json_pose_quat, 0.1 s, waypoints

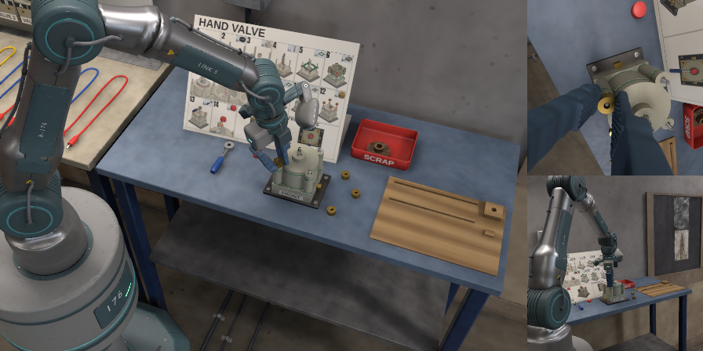R 445 341 111, 11 17 -98, 54 82 20, 19. Base. Camera 730 -508 1055, -24 62 -75, 94 35 -1
{"arm": {"position": [0.445, 0.341, 0.111], "rotation": [0.029, 0.288, 0.952, 0.096], "gripper": 0.019}, "base": [0.000, 0.000, 0.000]}

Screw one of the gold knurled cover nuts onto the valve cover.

{"arm": {"position": [0.451, 0.337, 0.109], "rotation": [0.060, 0.577, 0.810, 0.084], "gripper": 0.000}, "base": [0.000, -0.001, 0.000]}
